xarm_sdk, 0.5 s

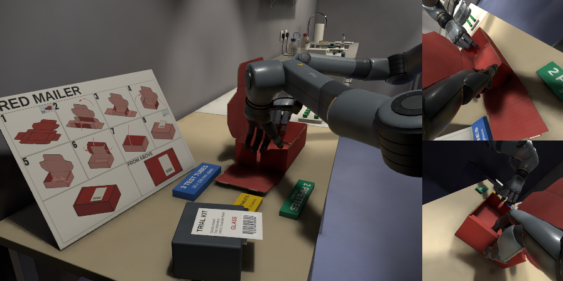R 561 -158 43, 4 18 -98, 5 98 18, 14, tips 17 24 124, 25 59 124, 6 51 69, -14 43 57. L 571 120 64, 18 24 -95, -9 97 23, 0, tips 67 -95 80, 27 -81 105, 6 -85 111, -16 -79 106. Base. Camera 354 867 404, 39 -85 -36, -91 -41 -1
right.set_servo_cartesian([561.3, -158.4, 43.3, 169.7, 1.5, 176.8])
right.set_gripper_position(122)
right.move_thumb(16.8, 24.5, 123.9)
right.move_index(24.6, 58.7, 123.5)
right.move_middle(5.6, 50.7, 69.5)
right.move_ring(-13.6, 43.2, 56.5)
left.set_servo_cartesian([570.5, 120.2, 64.0, 166.6, 11.1, -177.3])
left.set_gripper_position(0)
left.move_thumb(66.9, -94.8, 79.5)
left.move_index(27.2, -80.8, 104.7)
left.move_middle(5.6, -84.6, 111.1)
left.move_ring(-15.8, -79.0, 105.6)
base.move(0.0, 0.0, 0.0)

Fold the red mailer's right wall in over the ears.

right.set_servo_cartesian([561.1, -165.3, 27.4, 176.5, -0.4, 176.0])
right.set_gripper_position(0)
right.move_thumb(20.8, 62.5, 109.9)
right.move_index(22.7, 33.8, 111.1)
right.move_middle(5.6, 48.7, 69.7)
right.move_ring(-13.6, 42.2, 57.7)
left.set_servo_cartesian([571.2, 120.0, 54.8, 165.0, 10.7, -178.1])
left.move_thumb(68.0, -93.7, 80.3)
left.move_index(27.2, -83.0, 105.5)
left.move_middle(5.6, -84.6, 110.1)
left.move_ring(-16.1, -79.1, 105.6)
